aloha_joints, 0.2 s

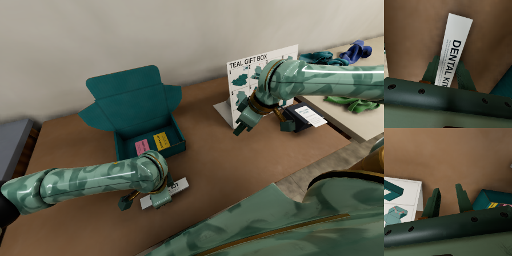R joints 91 85 -85 144 110 -97 64, 347 -304 157, 16 7 -98, -41 91 0, 31. L joints 73 16 -97 120 97 -111 52, 300 12 19, -1 -1 -100, 100 2 -1, 34. Torso joints 278. Base. Head -25 52. Camera 159 -32 526, 56 -26 -79, -42 -91 0
[1.274, 0.275, -1.687, 2.098, 1.693, -1.930, 0.914, 0.31, 1.588, 1.476, -1.475, 2.506, 1.922, -1.687, 1.125, 0.28, 0.278, 0.000, 0.000, 0.000, -0.435, 0.908]

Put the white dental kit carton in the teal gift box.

[1.317, 0.272, -1.677, 2.120, 1.744, -1.940, 0.938, 0.26, 1.588, 1.477, -1.475, 2.506, 1.921, -1.686, 1.125, 0.28, 0.278, 0.000, 0.000, 0.000, -0.433, 0.908]
